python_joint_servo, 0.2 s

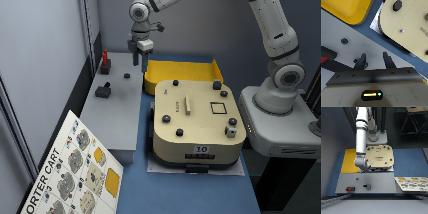R joints 6 28 93 0 58 -43, 616 -60 233, 0 0 -100, -61 80 0, 51. Torso joints 577. Base. Camera 554 857 769, -3 -78 -63, -100 -1 6
arm.servo_j([0.108, 0.496, 1.624, 0.000, 1.020, -0.758])
arm.gripper.move(0.051)
torso.move(0.577)
base.move(0.000, 0.000, 0.000)

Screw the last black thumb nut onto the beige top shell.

arm.servo_j([0.140, 0.526, 1.582, -0.003, 1.029, -1.142])
